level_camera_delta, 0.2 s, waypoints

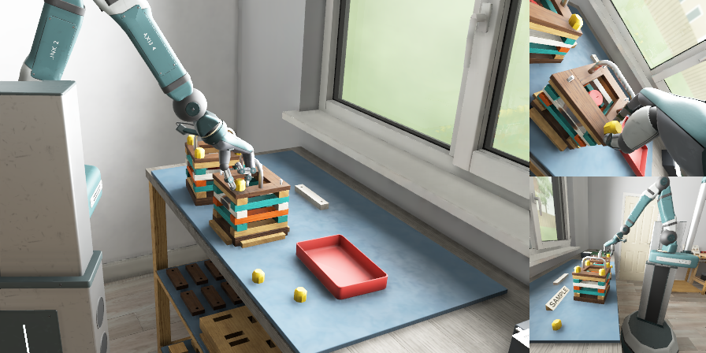R -44 537 1251, 12 98 -16, 84 -2 54, 11, tips 15 27 124, 16 63 125, 7 44 72. Base. Camera 714, 1 38 92, 100 -3 0

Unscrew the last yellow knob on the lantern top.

R500500500495492497505t499496501i499505501m500500502 B500500500
